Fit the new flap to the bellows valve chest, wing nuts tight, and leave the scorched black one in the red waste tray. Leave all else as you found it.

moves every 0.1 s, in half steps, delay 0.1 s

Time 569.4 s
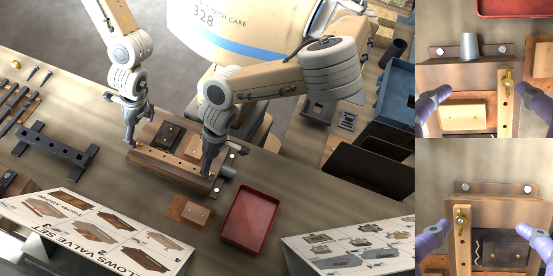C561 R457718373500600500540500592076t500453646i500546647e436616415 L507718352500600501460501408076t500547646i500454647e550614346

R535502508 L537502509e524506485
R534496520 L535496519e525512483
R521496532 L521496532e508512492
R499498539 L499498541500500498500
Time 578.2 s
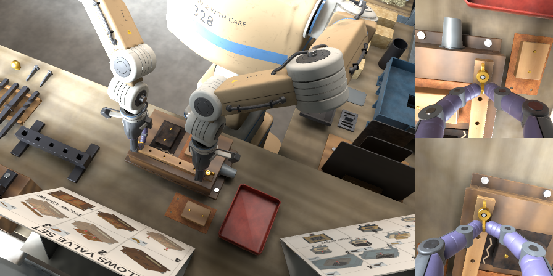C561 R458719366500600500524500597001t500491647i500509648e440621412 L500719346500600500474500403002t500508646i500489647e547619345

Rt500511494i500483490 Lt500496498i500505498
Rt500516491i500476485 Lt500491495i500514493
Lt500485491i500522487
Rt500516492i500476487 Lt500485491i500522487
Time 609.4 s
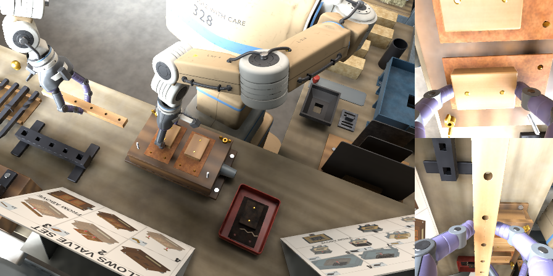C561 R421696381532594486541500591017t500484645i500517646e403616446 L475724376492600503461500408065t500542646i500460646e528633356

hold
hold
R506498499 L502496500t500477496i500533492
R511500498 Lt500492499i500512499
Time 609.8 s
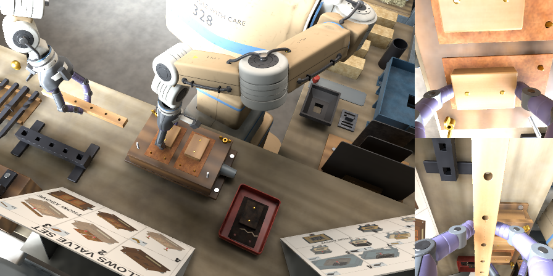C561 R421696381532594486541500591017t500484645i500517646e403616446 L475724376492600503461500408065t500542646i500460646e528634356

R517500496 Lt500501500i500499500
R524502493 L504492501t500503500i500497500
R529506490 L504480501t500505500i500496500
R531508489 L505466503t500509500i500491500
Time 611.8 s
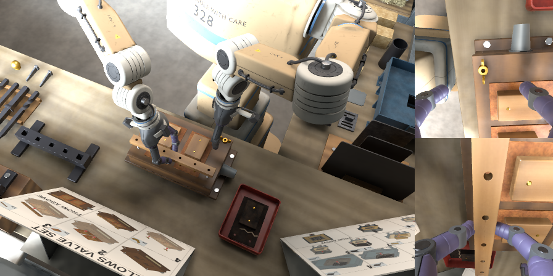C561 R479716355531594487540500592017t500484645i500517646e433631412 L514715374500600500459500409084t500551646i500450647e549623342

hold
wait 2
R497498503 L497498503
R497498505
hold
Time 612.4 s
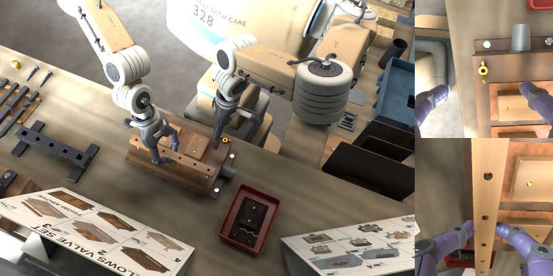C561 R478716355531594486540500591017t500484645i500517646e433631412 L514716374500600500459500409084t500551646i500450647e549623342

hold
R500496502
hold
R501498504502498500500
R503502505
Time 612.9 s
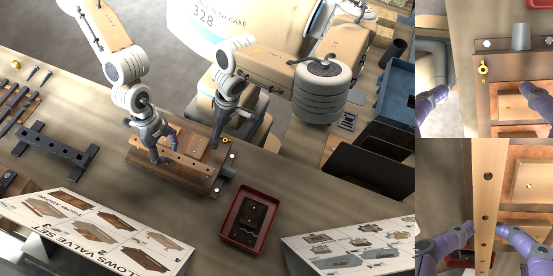C561 R478716356531594487540500592017t500484645i500517646e432631412 L514716374500600500459500409084t500551646i500450647e549623343

R501504502
R501504502
R501506504
R499508504
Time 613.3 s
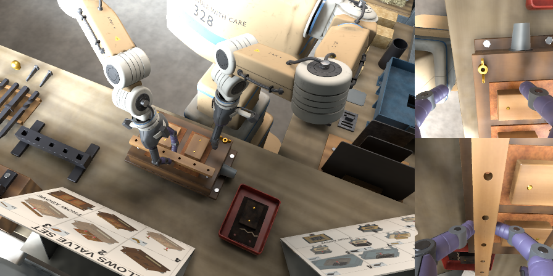C561 R478718356531594487540499592017t500484645i500517646e433631412 L514716374500600500459500409084t500551646i500450647e549623343

R500508502
R500508502
R501508504
R501508504
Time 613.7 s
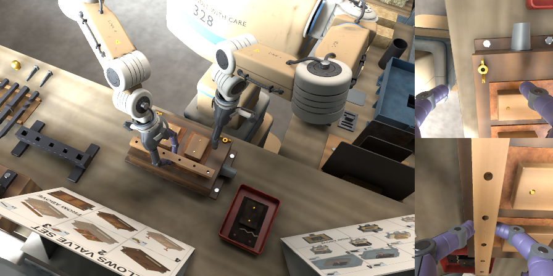C561 R478720356531594488540499592017t500484645i500517646e433633412 L514716374500600500459500409084t500551646i500450647e549623343

R500508502
R500508502
R501508502
R501510502
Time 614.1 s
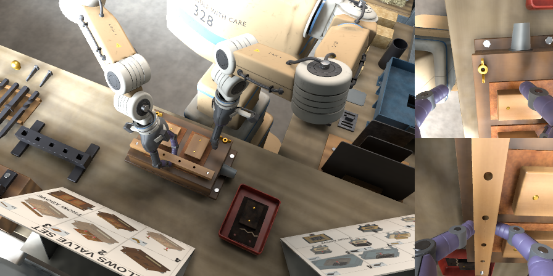C561 R478723356531594488540499592017t500484645i500517646e433635411 L514716374500600500459500409084t500551646i500450647e549623343

R501510504
R499508504
hold
R500500502
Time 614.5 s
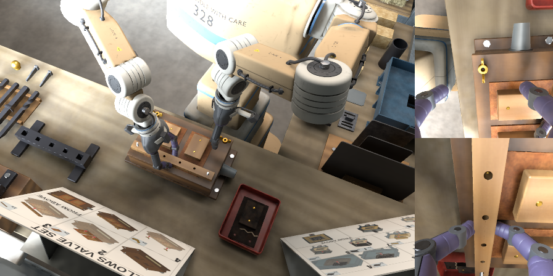C561 R478725356531594488540499592017t500484645i500517646e434636411 L514716374500600500459500409084t500551646i500450647e549623343

hold
Rt500528486i500456469
Rt500524489i500461475 Lt500497500i500504500
Rt500510496i500481492 Lt500488500i500512500
R501496502t500499500i500501500 Li500512500
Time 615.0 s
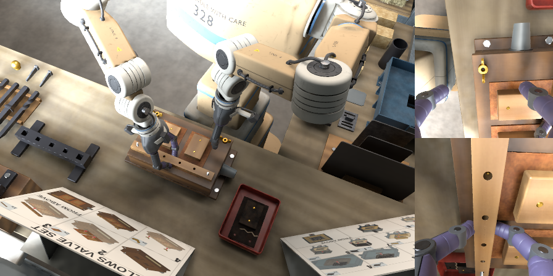C561 R478725356531594487540499592017t500484645i500517646e434637411 L514716374500600500459500409081t500549646i500451647e549623343

Rt500497500i500503500 Li500512500
R500494502t500496500i500505500 L501496502t500495500i500512500
R500484502t500492500i500507500 Lt500489500i500512500
R499470504 Lt500489500i500512500
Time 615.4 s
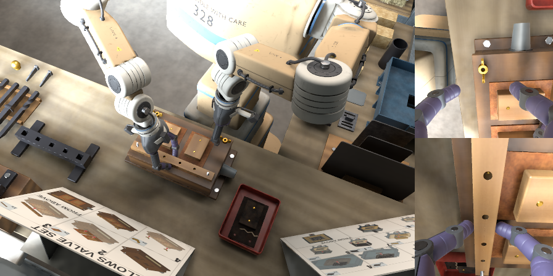C561 R478725356531594487540499592025t500479646i500521646e434636411 L514715374500600500459500409055t500538646i500466647e549623343

R493460513 Lt500488500i500512500
R484458523 Lt500490500i500505500
R478468534503500507500e489462514 Lt500495500i500505500
R480482542506500516500e500464508 Li500501500
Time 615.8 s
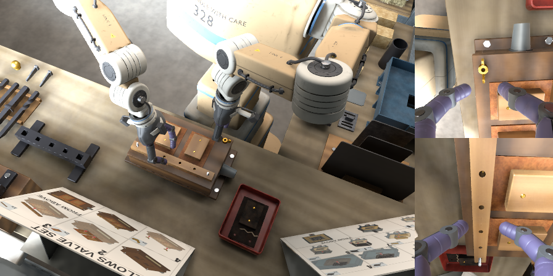C561 R476717359530594487540500592036t500473646i500526646e430631413 L514715374500600500459500409030t500523646i500477647e549623343

R483492554509500521500 Lt500495498i500510497
R484494566509500521500 Lt500498500i500502500
R485494579509500521500 Lt500493498i500510497
R487494589509500521500 Lt500501501i500497501
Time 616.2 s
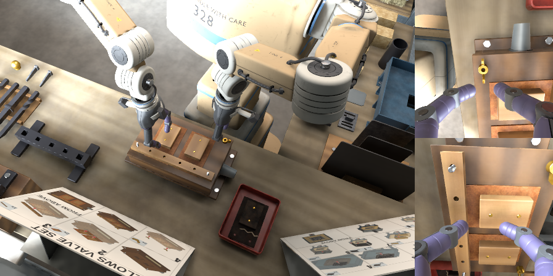C561 R471716371516598493540500592036t500473646i500526647e429624416 L514715374500600500459500409021t500520645i500482646e549623343

R491496599509500521500 Li500497501
R492498605509500521500
R494498577508500516500
R498498533
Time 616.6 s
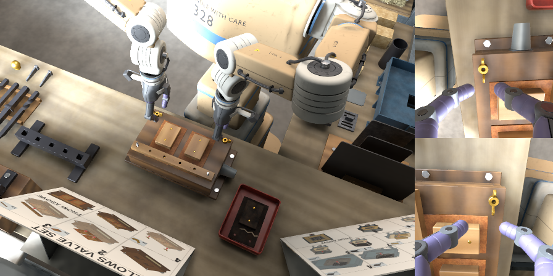C561 R469715392501600498540501592036t500473646i500526647e428619418 L514715374500600500459500409023t500520646i500481646e549623343

hold
hold
hold
hold
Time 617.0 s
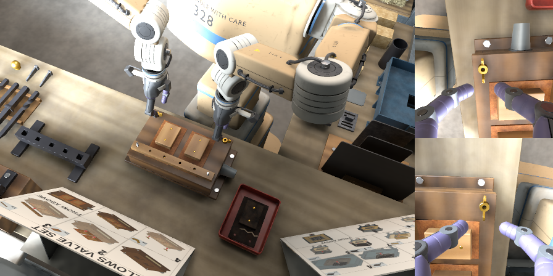C561 R469715393500600500540500592036t500473646i500526647e429619418 L514715374500600500459500409024t500520646i500480646e549623343

hold
R503498503
hold
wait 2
R501512502t500504500i500495500 L500512502
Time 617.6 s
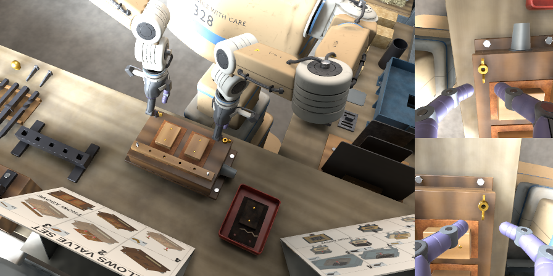C561 R469715394500600500540500592036t500473646i500526647e429619418 L514715374500600500459500409024t500520646i500480646e549623343

R502526500500502498500 L499526504
R500528498t500504500 L499528504
R500526500t500503500i500496499e504516493 L499526504
R501520502t500513496i500482493 L500520502500500500500
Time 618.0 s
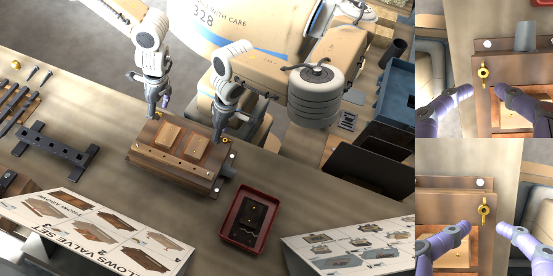C561 R469721393501600501541499591028t500478646i500522646e429623416 L513721374500600500459500409024t500520646i500480646e548626342

R501514504t500505499i500492498 L501514502
R501506502t500513495i500481493 L501506502
Rt500494503i500509504
L501498502
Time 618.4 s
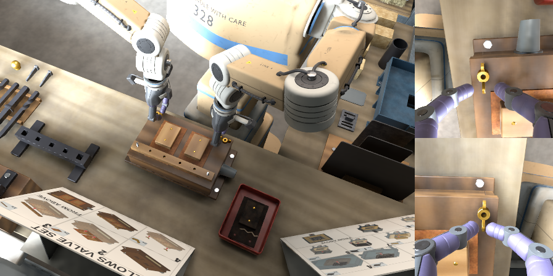C561 R469724393501600500541499591002t500488643i500507642e430624415 L513724375500600500459500409024t500520646i500480646e547629342

Rt500490503i500514505
Rt500496501i500506502
Rt500499500
hold
R500498502
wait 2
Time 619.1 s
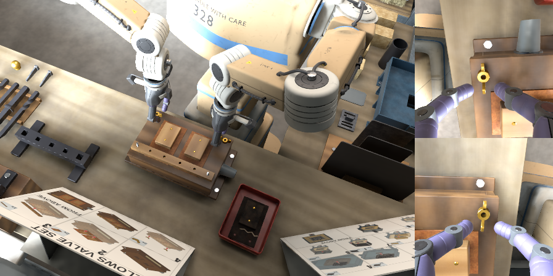C561 R469724393501600500541500591024t500479646i500520647e429624416 L513724375500600500459500409024t500520646i500480646e547629342

R500498500500508502500t500505500i500494500 L500500502t500496500i500505500
R499500498500514502500 L500502502500498500500
R500500500t500505500i500494500 Lt500495500i500505500
Rt500505500i500494500 Lt500495500i500505500
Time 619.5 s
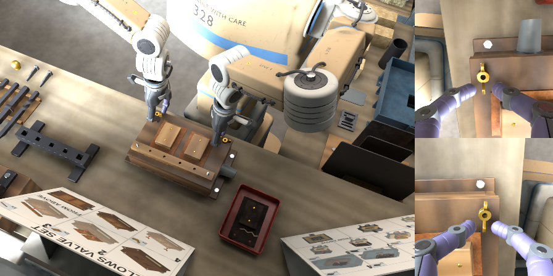C561 R469724393500600500547500589016t500483646i500516647e430625415 L513724375500600500460500408017t500517646i500484647e546630342

Rt500505500i500494500 Lt500496500i500505500
Rt500505500i500494500 Lt500496500i500505500
Rt500505500i500494500 Lt500496500i500505500
Rt500505500i500494500 Lt500496500i500505500
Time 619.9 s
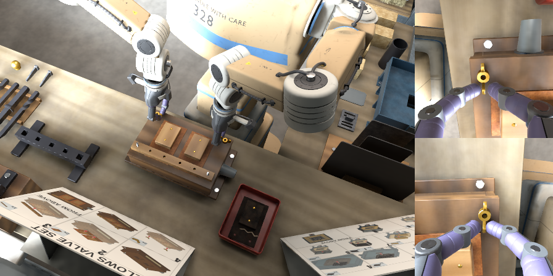C561 R469724393500600500547500588004t500489646i500509647e430625415 L513724375500600500460500408006t500512646i500489647e546630342

Rt500505500 Lt500496500i500505500
Rt500504498i500493497 Lt500495500i500505500
Rt500509495i500484491 Lt500497499i500506498
Rt500515491i500476485 Lt500492495i500514492
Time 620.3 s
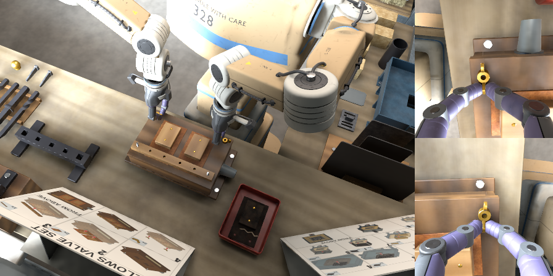C561 R469724393500600500547500589000t500491647i500508648e430625415 L513724375500600500460500408000t500509647i500492648e546630342

R500494500t500516491i500476486 L500492500t500486492i500523487
R496466489t500516492 L496466489t500485492i500523487
R490440473 L488440472
R478452447500496500500 L476452445
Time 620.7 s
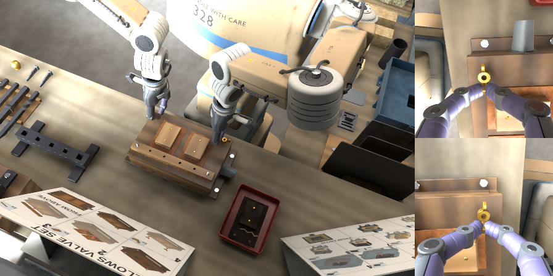C561 R468719391500600500546500589000t500492646i500506646e430623416 L512719372500600500460500408000t500508645i500494646e548627342

R469476423500492500500 L465478422
R466492418500492500500 L462494417
R472498430498494500500 L468498429498500500500e493498504
R478500445498496500500 L476500445e490496506
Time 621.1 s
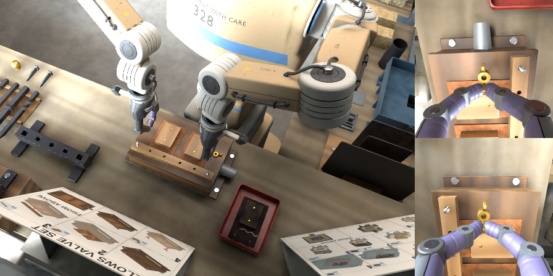C561 R461715375500600501542499591000t500492646i500506646e432620415 L505715356500600501460501408000t500508645i500494646e551624341

R484500463498496501500 L483498461
R492498480 L491498479
hold
hold
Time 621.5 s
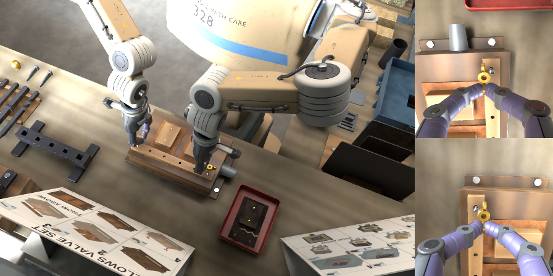C561 R459715367500600500540500592000t500492646i500506646e437622413 L502716349501600500460500408000t500508645i500494646e550623342

R499498504
hold
hold
R501498504
R501500504
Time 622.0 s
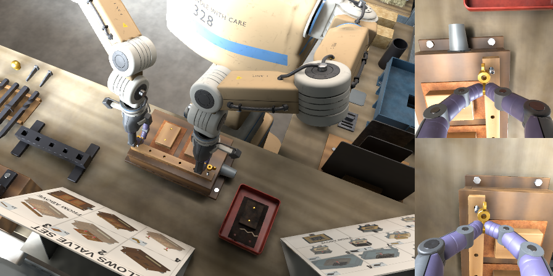C561 R458715367500600500540500592000t500492646i500506646e436622413 L501716349500600500460500408000t500508645i500494646e550623342

hold
R499498504
hold
hold
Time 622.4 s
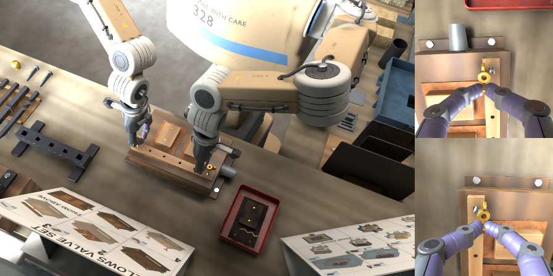C561 R458716368500600500540500592000t500492646i500506646e436622413 L502716349500600500460500408000t500508645i500494646e550623342

R500496500 L500496500
R499494498 L499496496
R497496495 L499498494
R497498495 L497498493
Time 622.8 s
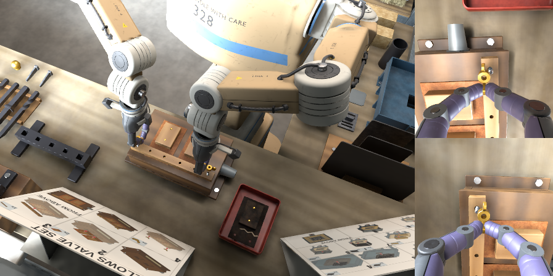C561 R458715367500600500540500592000t500492646i500506646e437622413 L501715348500600500460500408000t500508645i500494646e550623342

R497500495 L497500493
R499502498 L499502496
R500504500 L500504500
R500504502 L500504502
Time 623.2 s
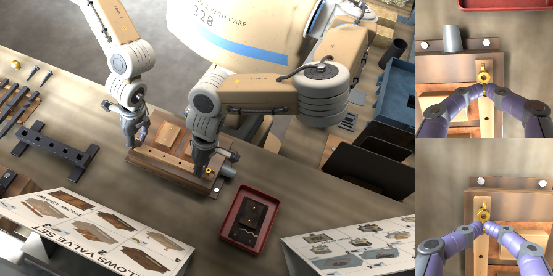C561 R457716366500600500540500592000t500492646i500506646e437623412 L501716347500600500460500408000t500508645i500494646e550624342

R500506502 L501506502
R501506502 L501506502
R501506502 L501506502
R501506504 L500506502
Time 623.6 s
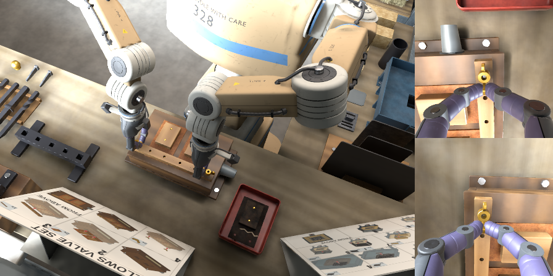C561 R457718365500600500540500592000t500492646i500506646e438624412 L501718347500600500460500408000t500508645i500494646e549625342

R499506504 L500504502
L501500502
hold
R499496504
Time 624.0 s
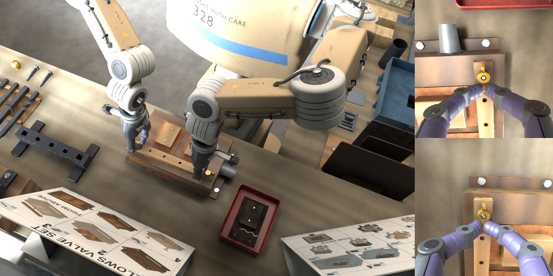C561 R457719365500600500540500592000t500492646i500506646e437625412 L501719346500600500460500408000t500508645i500494646e549626342

hold
Rt500508496i500488494 Lt500492497i500512495
R499494504t500500499i500499500 L501496502t500499500i500501500
Rt500498500i500502500 L501494502t500502500i500498500
Rt500496500i500504500 Lt500504500i500496500
R499496504500498498500t500490500i500511499 L503496503t500511499i500489499
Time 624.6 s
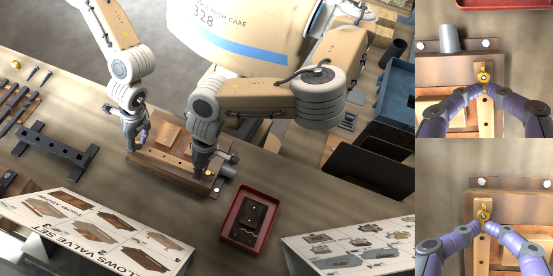C561 R457719365500600500540500592002t500490646i500508647e437625412 L501719346500600500460500408002t500510646i500492647e549626342

R499496506t500478500i500524499 L505498503500500502500t500524499i500476499
R495498513t500469500i500532500 L511498507t500532500i500467500
R494500523t500473500i500529500 L520500511t500526500i500471500
R496500532i500519500 L524500518
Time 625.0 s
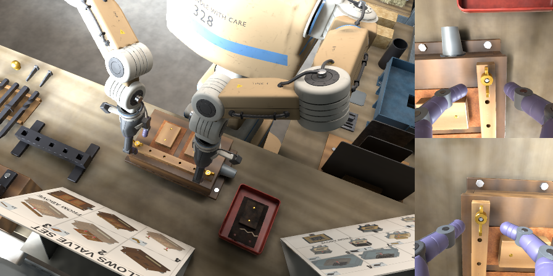C561 R456719367501600500539500592052t500464646i500532647e436624412 L502719347499600500460499408054t500537646i500467647e551626341

R501498537t500494500 L525498526t500505500
R497498538 L511498533
R484498541e475488517 L489498538
R484498541e475486519 L486498542
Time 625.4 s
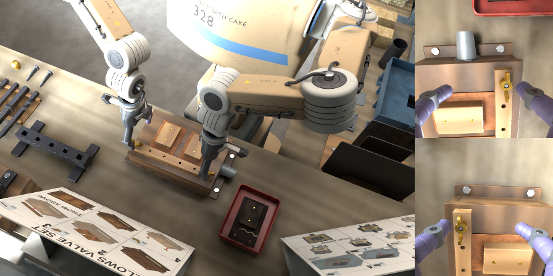C561 R456719374501600500540500592075t500454646i500546647e430623415 L506719353499600499460499408075t500546646i500455646e553626340

R500498543e483494512 L500498541
R523498534502500500500e496504501 L521498534
R541496518e515506489 L540496520
R546498498t500503500e529508480 L548498499t500496500
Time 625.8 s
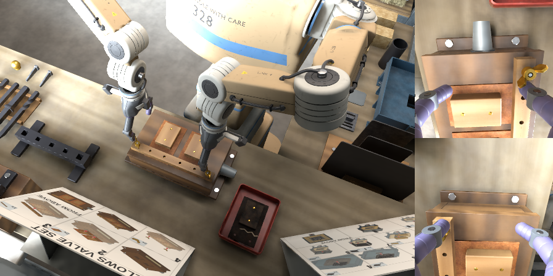C561 R457719381500600500540500592078t500451646i500546647e426621418 L507719360499600499460499408079t500550646i500454646e550626341

R540498479t500504500e536508478 L543498475t500496500
R525498463e536508480 L526500461
R502498457 L500500459t500500501
R479498468 L477498468t500502501
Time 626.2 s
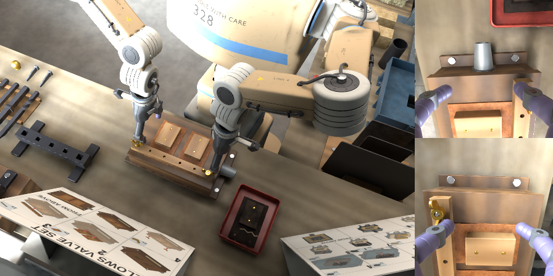C561 R463719377500600501540499592071t500458646i500546647e433622415 L513719355499600500460500408072t500543646i500454646e558626338

R460498488t500495500 L460498486t500504501
R453498509t500494500 L456498510500500500500t500506500
R456500531t500494500 L460498532t500506500
R477500544t500497500 L479496544
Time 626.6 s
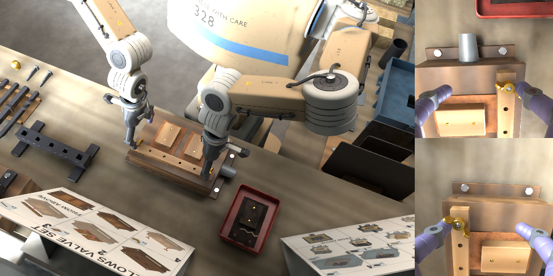C561 R456719374501600500539500592077t500453646i500546647e431623415 L506720353500600500461500408076t500547647i500454646e553626339

R504498544 L505496547
R527496533t500502500 L529496534
R542496514t500504500 L544498513t500496499
R545498492t500505500 L545498490t500495499
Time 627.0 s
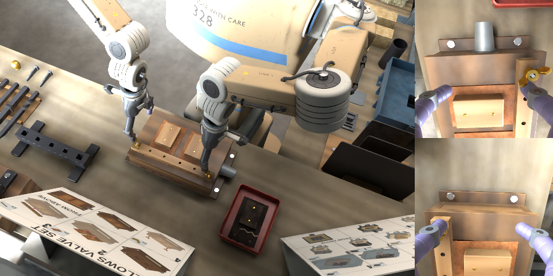C561 R457719382500600500540500592081t500449646i500546647e426622418 L507719360499600500460500408081t500552646i500454646e551627340

R539498472t500506500 L542500469t500494499
R523498462 L522500460t500496500e522496493
R498498458t500501500 L496498458
R472498473t500498500 L472498473t500502501
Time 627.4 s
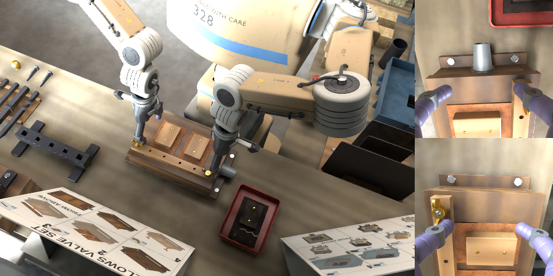C561 R463719376500600501540499592071t500458646i500546647e433623414 L513720354499600500460500409071t500542645i500454646e558626338

R456500494t500495500 L456498494t500505500
R454498514t500493500 L455498516
R461500536t500494500 L465498535t500505500
R483500545t500498500 L485496544t500503500
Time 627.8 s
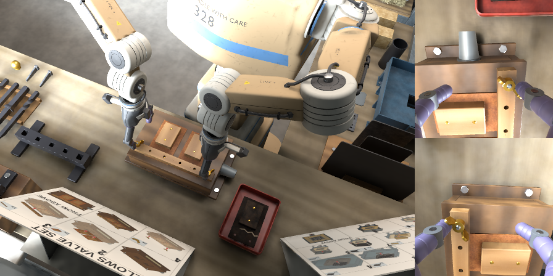C561 R456719375501600500539500592077t500452646i500546647e430623416 L505720353500600500460500408076t500547646i500454646e552627340

R510498544e490494508 L512496544
R532496528e509494496 L534498531t500498500
R547496509t500504500 L547498509t500495501
R544498486t500505500 L544498486t500493501
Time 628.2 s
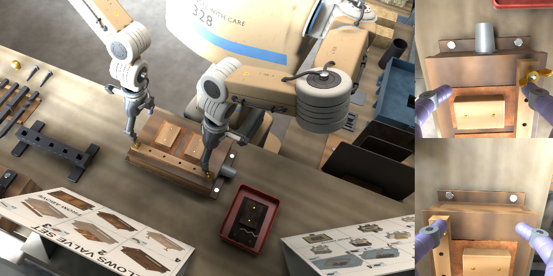C561 R458720382500600500540500592080t500449646i500546647e427621418 L507720360499600500460499409081t500552646i500454646e551626340

R535498467t500505501 L539500464t500494501
R518498459t500504501 L518500457
R489498460 L491500461t500501500
R466498478t500497500 L468498478
